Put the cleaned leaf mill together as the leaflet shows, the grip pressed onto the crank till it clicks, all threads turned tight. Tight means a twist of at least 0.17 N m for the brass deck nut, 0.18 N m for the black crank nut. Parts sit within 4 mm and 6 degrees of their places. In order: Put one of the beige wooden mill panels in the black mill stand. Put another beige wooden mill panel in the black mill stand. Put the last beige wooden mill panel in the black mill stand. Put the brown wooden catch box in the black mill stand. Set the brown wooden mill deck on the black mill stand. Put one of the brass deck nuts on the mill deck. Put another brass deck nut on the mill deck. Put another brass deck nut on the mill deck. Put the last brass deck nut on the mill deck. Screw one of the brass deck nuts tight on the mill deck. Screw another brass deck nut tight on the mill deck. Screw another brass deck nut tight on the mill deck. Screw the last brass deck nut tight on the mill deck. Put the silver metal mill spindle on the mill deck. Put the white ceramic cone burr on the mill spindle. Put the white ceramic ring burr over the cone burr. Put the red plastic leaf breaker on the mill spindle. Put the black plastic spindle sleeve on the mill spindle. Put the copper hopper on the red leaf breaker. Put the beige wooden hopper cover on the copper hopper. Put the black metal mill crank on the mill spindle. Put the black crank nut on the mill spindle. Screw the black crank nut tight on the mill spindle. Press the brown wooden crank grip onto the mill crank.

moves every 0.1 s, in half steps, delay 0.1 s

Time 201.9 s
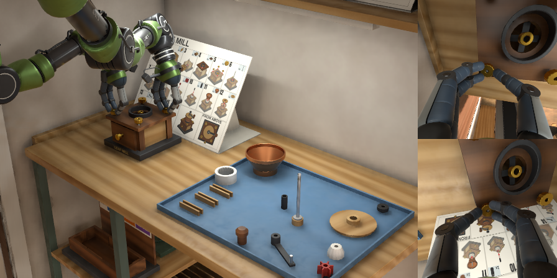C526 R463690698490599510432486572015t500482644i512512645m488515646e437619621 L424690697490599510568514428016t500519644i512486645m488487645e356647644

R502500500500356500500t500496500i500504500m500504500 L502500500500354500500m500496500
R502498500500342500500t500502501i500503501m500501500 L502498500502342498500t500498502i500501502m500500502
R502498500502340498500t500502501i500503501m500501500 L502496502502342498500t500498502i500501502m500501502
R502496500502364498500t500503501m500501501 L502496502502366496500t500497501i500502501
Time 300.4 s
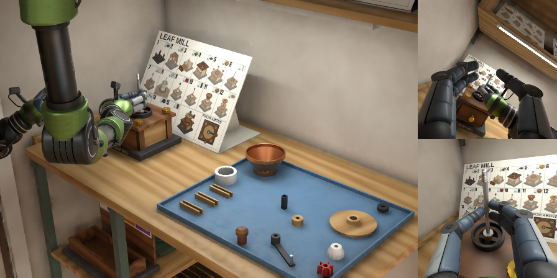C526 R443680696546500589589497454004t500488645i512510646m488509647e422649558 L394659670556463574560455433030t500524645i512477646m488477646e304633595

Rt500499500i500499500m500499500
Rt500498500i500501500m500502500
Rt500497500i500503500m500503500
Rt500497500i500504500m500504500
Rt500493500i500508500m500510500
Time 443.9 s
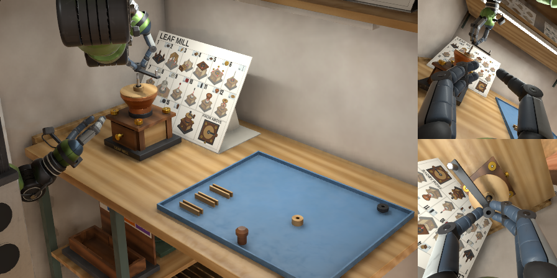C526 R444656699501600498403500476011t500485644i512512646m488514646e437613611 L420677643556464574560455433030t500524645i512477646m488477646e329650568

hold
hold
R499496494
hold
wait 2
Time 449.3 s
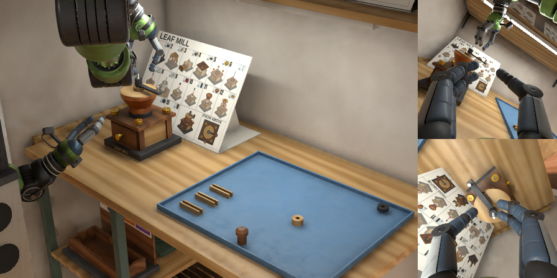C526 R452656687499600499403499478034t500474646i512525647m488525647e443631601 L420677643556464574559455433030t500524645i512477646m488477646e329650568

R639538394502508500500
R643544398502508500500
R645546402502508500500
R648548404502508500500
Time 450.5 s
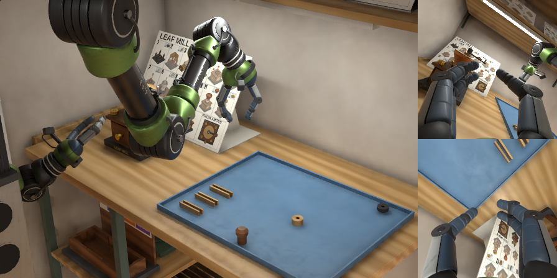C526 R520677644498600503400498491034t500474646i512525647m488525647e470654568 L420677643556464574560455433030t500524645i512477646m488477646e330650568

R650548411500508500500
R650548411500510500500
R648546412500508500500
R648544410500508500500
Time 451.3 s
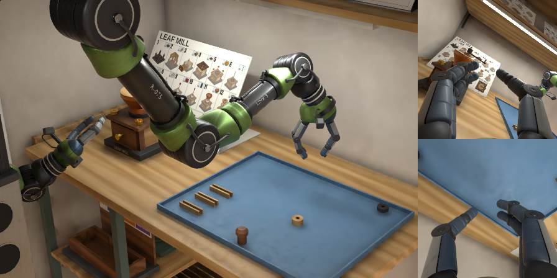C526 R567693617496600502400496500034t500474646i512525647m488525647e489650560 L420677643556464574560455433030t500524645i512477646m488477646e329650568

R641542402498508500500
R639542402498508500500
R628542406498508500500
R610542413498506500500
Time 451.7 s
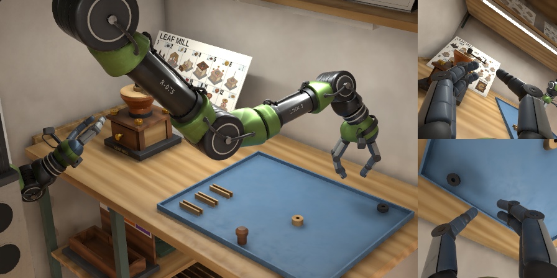C526 R590700602495600501400494504034t500474646i512525647m488525647e503642558 L420677643556464574560456433030t500524645i512477646m488477646e329650568

R576546437498504500500
R543548462
R516538482498502498500
hold
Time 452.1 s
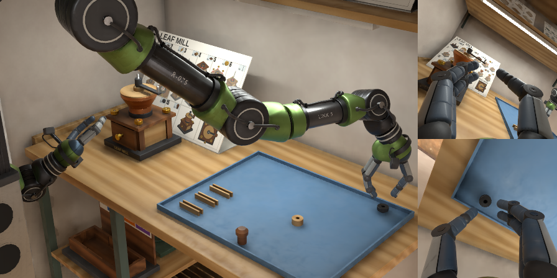C526 R602707593493600500400493507034t500474646i512525647m488525647e511635557 L421677642556464574560456433030t500524645i512477646m488477646e329650568

hold
hold
hold
hold
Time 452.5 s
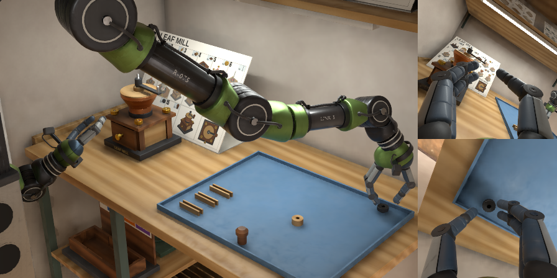C526 R603709592494600500400494507034t500474646i512525647m488525647e512634557 L420677643556464574560456433030t500524645i512477646m488477646e329650568

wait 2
R496498502
hold
R496498502
hold
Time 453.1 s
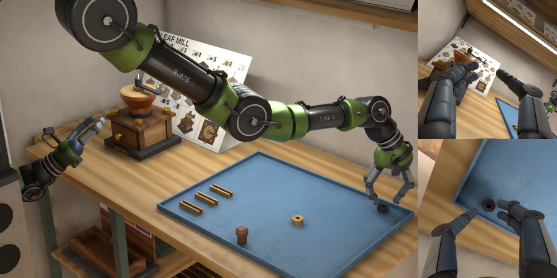C526 R602709593494600500400494507034t500474646i512525647m488525647e511634557 L420677643556464574560456433030t500524645i512477646m488477646e329650568

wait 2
R496504498502500500500
R494508497
R494512497
R496512498
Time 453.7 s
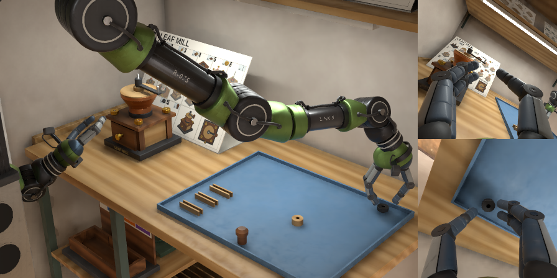C526 R602710593494600500400494507034t500474646i512525647m488525647e511635557 L420677643556464574560456433030t500524645i512477646m488477646e329650568

R496514500
R498516500
R498518500
R498518498t500505500i500495500m500495500
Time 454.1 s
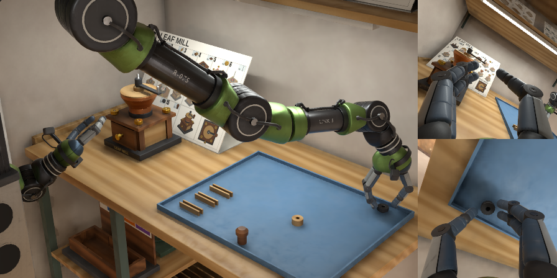C526 R602713593494600501400494507034t500474646i512525647m488525647e512634558 L420677643556464574560456433030t500524645i512477646m488477646e329650568

Rt500506500i500494500
R496506498t500506500i500494500m500494500
Rt500502499i500498499m500498499
Rt500505498i500496499m500496499
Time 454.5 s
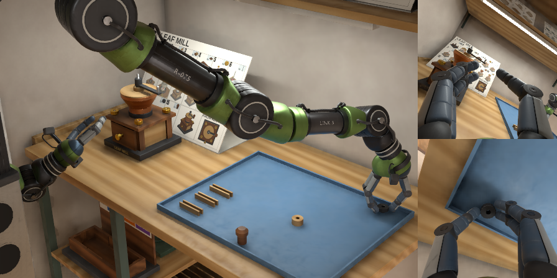C526 R602715592494600501400494507023t500480646i512519647m488520647e512633558 L420677643556464574560456433030t500524645i512477646m488477646e329650568

Rt500510497i500493498m500492498
R498498500t500508498i500494499m500494499
Rt500505499i500496499
Rt500506498i500495498m500493497
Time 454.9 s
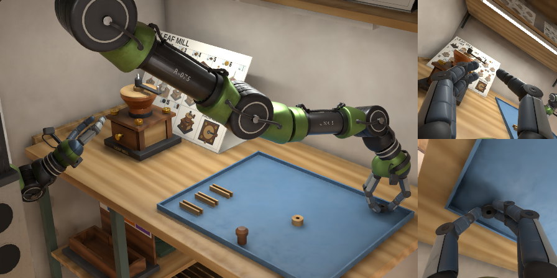C526 R602715592494600501400494507019t500482645i512517646m488519647e512633558 L420677643556464574560456433030t500524645i512477646m488477646e329650568

Rm500492497
hold
Rt500507498m500493498
hold
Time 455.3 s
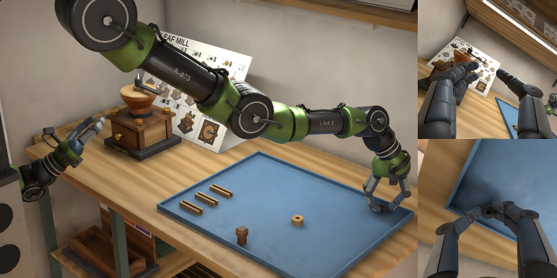C526 R602715593494600501400494507018t500482645i512516646m488518646e512633558 L420677643556464574560456433030t500524645i512477646m488477646e329650568

R498494500
R496478500
R490458505
R466442525500496498500
R434438548500492498500
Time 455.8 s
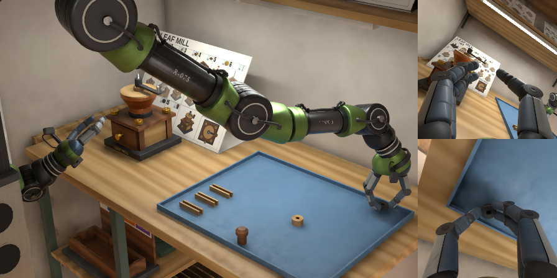C526 R601712593495600501400495507018t500482645i512516646m488518646e510636557 L420677643556464574560456433030t500524645i512477646m488477646e329650568

R400436572500486500500t500508497m500492498
R376436586500482500500t500510496i500494498m500491497
R360438594500480502500t500511496i500493498m500490497
R352440594500478502500t500511496
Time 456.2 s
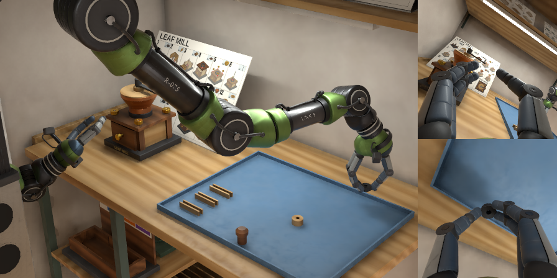C526 R587702604496600500400496500018t500483645i512516646m488518646e496646558 L420677643556464574560456433030t500524645i512477646m488477646e329650568

R348442593500478502500
R346444591500476502500
R344444591500476502500
R344444589500476502500
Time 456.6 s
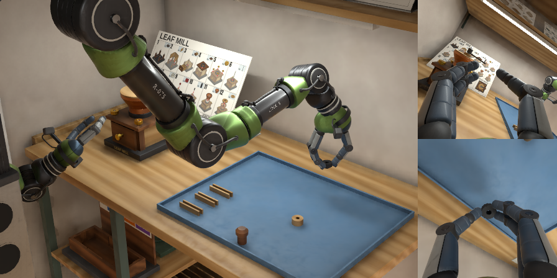C526 R564693618496600500401496488018t500483645i512516646m488518646e484653560 L420677643556463574560455433030t500524645i512477646m488477646e329650568

R342444589500476502500
R342446587500476502500
R342444589500476502500
R342446587500476502500
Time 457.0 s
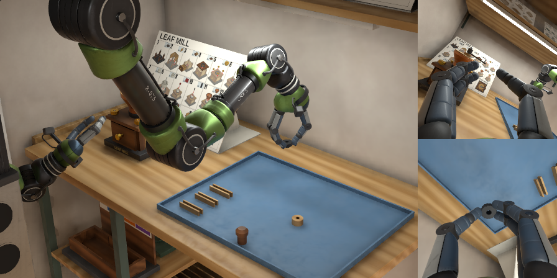C526 R540685632495600500403495475018t500483645i512516646m488518646e474655564 L420677643556464574560455433030t500524645i512477646m488477646e329650568

R343446587500474502500
R343446587500474502500
R344446589500474502500
R344444589500474500500
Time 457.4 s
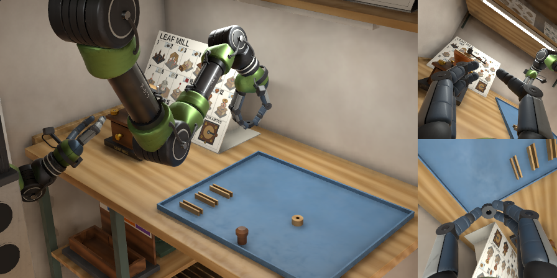C526 R516677646495600499407495462018t500483645i512516646m488518646e467654570 L420677643556464574560455433030t500524645i512477646m488477646e329650568

R346444591500474500500
R346444591500474500500
R346444593500474502500
R348444595500474502500
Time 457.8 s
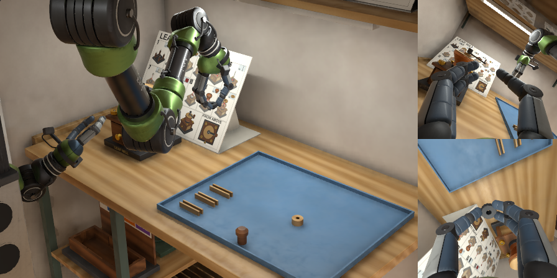C526 R492668661496600498414495450018t500483645i512516646m488518646e459650580 L420677643556464574560455433030t500524645i512477646m488477646e329650568

R350444596500474502500
R353446598500474502500
R355446602500474500500
R359448604500474500500
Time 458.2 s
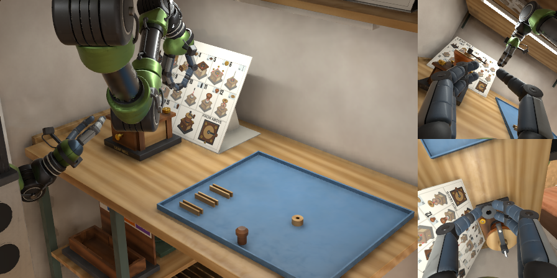C526 R469660676496600497421495438018t500483645i512516646m488518646e451641592 L420677643556464574560455433030t500524645i512477646m488477646e329650568

R367452605502474500500
R381460600502476502500
R413484577502482502500
R445508551502488502500
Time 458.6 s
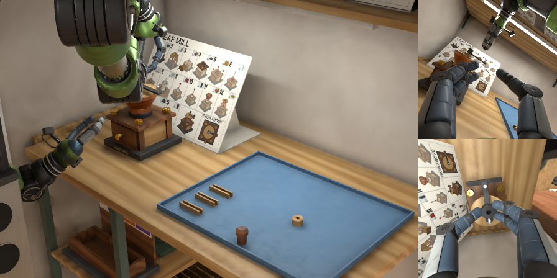C526 R449653693497600496431495428018t500483645i512516646m488518646e442627603 L420677643556464574560455433030t500524645i512477646m488477646e329650568

R472518525
hold
Rt500509496
hold
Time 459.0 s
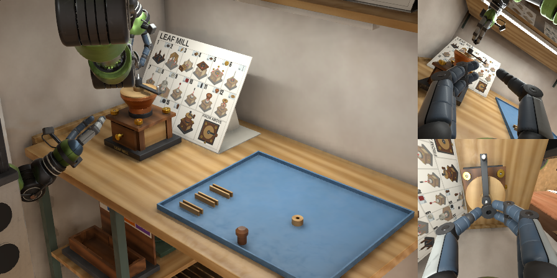C526 R443655698496600496433495426018t500483645i512516646m488518646e441625605 L420677643556464574560455433030t500524645i512477646m488477646e329650568

hold
hold
Rt500510497i500492497m500489496
hold
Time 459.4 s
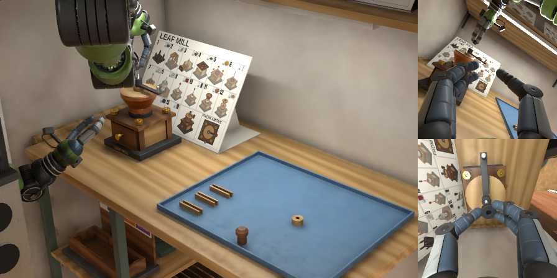C526 R443655698496600496433495426018t500483644i512516646m488518646e441625605 L420677643556464574560455433030t500524645i512477646m488477646e329650568

R502498496
R503498494
hold
hold
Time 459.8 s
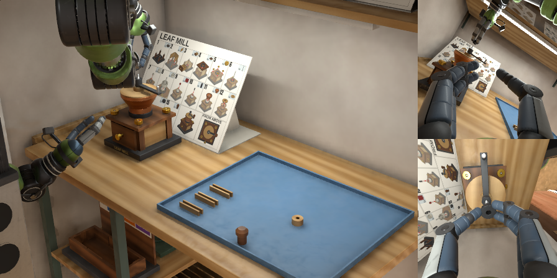C526 R444656698496600496433495426017t500482645i512516646m488518646e441625604 L420677643556464574560455433030t500524645i512477646m488477646e329650568

hold
hold
R502506498498500498500
R504514498
R504516498
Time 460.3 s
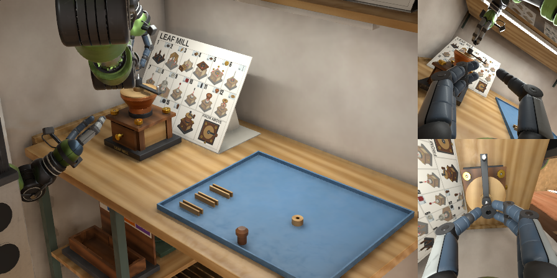C526 R444656698497600496433494426017t500482645i512516646m488518646e441625605 L420677643556464574560455433030t500524645i512477646m488477646e329650568

R502514498
R502512498
R500512496
R500510496
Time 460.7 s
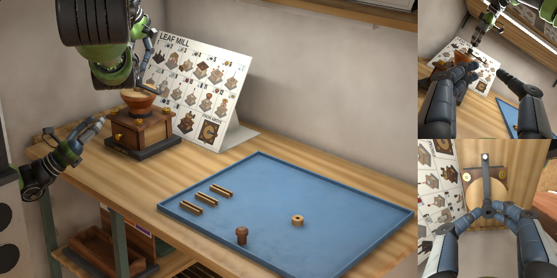C526 R444659698497600495433494426017t500482645i512516646m488518646e441626604 L420677643556464574560455433030t500524645i512477646m488477646e329650568

hold
hold
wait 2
R502504496
R502508496
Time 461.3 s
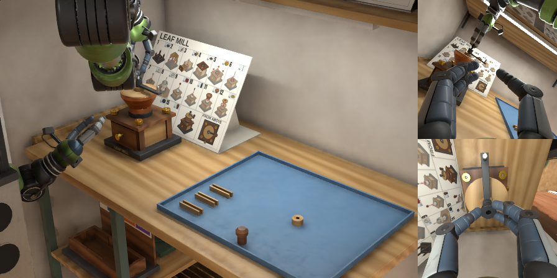C526 R444660698497600495433494426017t500482645i512516646m488518646e441626604 L420677643556464574560455433030t500524645i512477646m488477646e329650568

R500508496
R500506498
R500502498
hold
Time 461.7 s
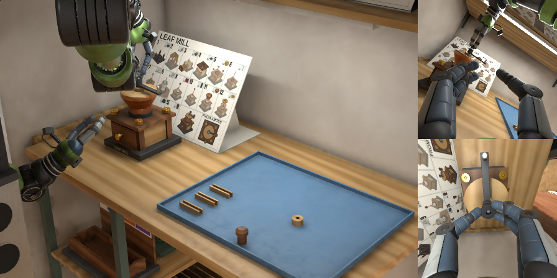C526 R444661698497600495433494426017t500482645i512516645m488518646e441626604 L420677643556464574560455433030t500524645i512477646m488477646e329650568

hold
Rt500505498i500497499m500495498
Rt500499500i500499500m500499500
Rt500498500i500502500m500501500
Rt500498500i500503500m500503500
Rt500497500i500504500m500504500
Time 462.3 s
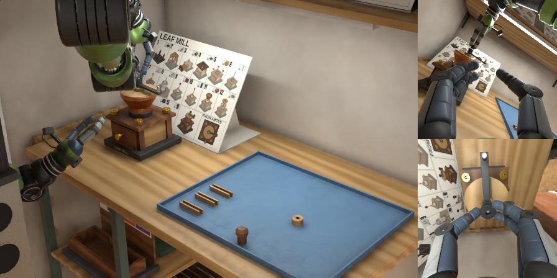C526 R444661698497600495433494426022t500480645i512517646m488519646e441626604 L420677643556464574560455433030t500524645i512477646m488477646e329650568

Rt500497500i500504500m500504500
Rt500497500i500504500
Rt500497500i500504500m500502500
Ri500503501
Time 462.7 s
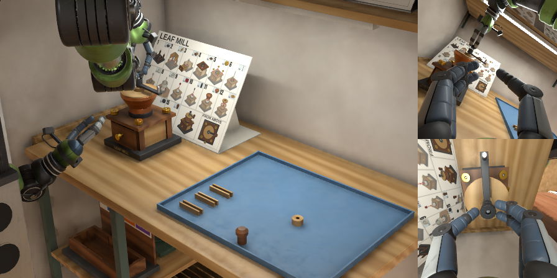C526 R444661698497600495433494426029t500476645i512522646m488523646e441626604 L420677643556464574560455433030t500524645i512477646m488477646e329650568

hold
Rm500501501
Ri500501500
R500488496500496498500
R500470496500490498500t500499501
R498458498502472500500
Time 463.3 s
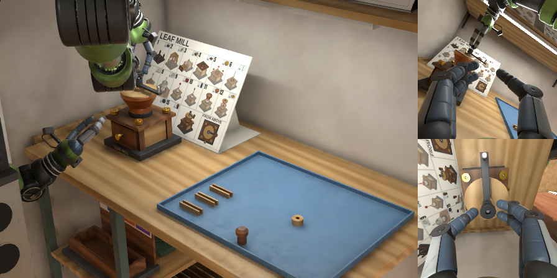C526 R444660698497600495434495425033t500475645i512524646m488524647e441626604 L420677643556464574560455433030t500524645i512477646m488477646e329650568

R496458500502444500500
R496468500504430500500
R498482500504430500500
R500492498504448500500
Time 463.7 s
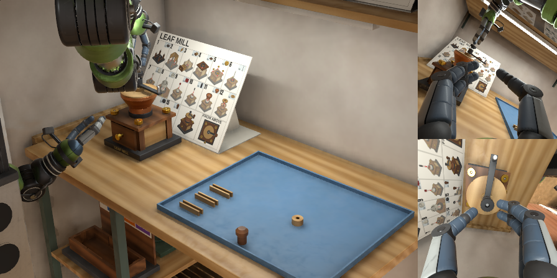C526 R444655698499600496461496408034t500474646i512524646m488524647e443628603 L420677643556464574560455433030t500524645i512477646m488477646e329650568

R500498498502468502500
hold
hold
hold
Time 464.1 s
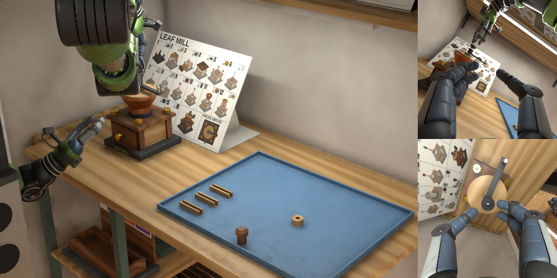C526 R444655698499600497474496404034t500474646i512524646m488524647e444629602 L420677643556464574560455433030t500524645i512477646m488477646e329650568

hold
R501508494
R503516494
R503518494
R502516496
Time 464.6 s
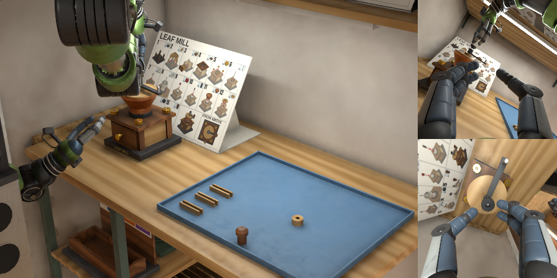C526 R444656698499600497474496404034t500474646i512524646m488524647e444629602 L420677643556464574560455433030t500524645i512477646m488477646e329650568

R500514496
R500514496
R500516496
R500516496
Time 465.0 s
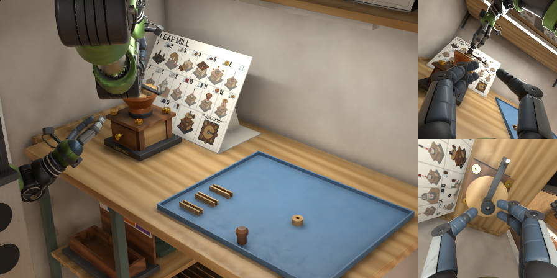C526 R444659698499600496474496404034t500474646i512524646m488524647e444630601 L420677643556464574560455433030t500524645i512477646m488477646e329650568

R500512496
hold
hold
hold
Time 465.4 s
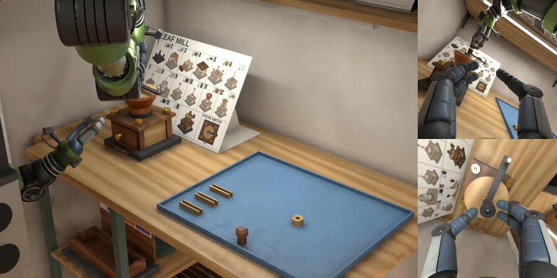C526 R444661698499600496474496404034t500474646i512524646m488524647e444631600 L420677643556464574560455433030t500524645i512477646m488477646e329650568

hold
R500498498500504500500
R500498498500506500500t500505499i500496500m500495499
Rt500506499i500495500m500494499
Rt500506500m500494500
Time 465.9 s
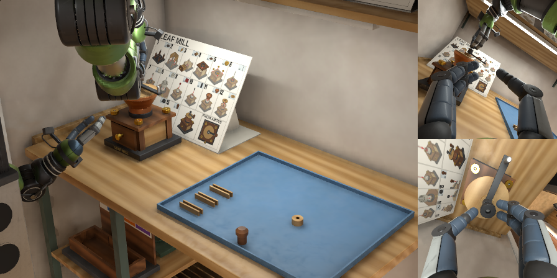C526 R444661698499600496472496404027t500477645i512522646m488521646e444631601 L420677643556464574560455433030t500524645i512477646m488477646e329650568

Rt500504500i500495500m500495500
R502498496500506500500t500504500i500495500m500496500
R502498496500532500500t500503499i500499499m500498499
R502498496500562500500t500508497i500495498m500494498
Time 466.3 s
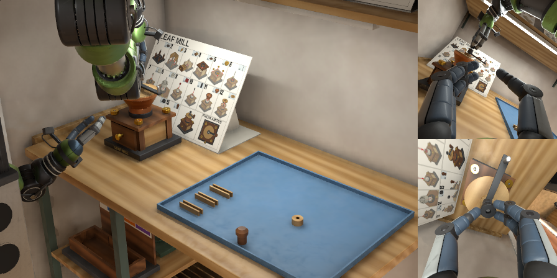C526 R444661698499600496467496406021t500480646i512518647m488518647e444630601 L420677643556464574560455433030t500524645i512477646m488477646e329650568

R502498496500586498500t500514494i500492496m500490496
R500498496502598498500t500514494i500490497m500489496
R500498496502604498500i500489497m500488496
R502496498502600498500t500510497i500492498m500491497
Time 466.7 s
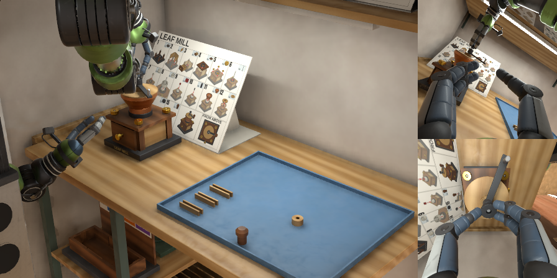C526 R444661698497600497427496432019t500482644i512518646m488518646e440626604 L420677643556464574560455433030t500524645i512477646m488477646e329650568

R502496498500572498500t500503499i500497499m500497499
Rt500499500i500501500m500501500
R502498496500518498500t500498500i500502500m500502500
R502498496500504500500t500497500i500504500m500503500
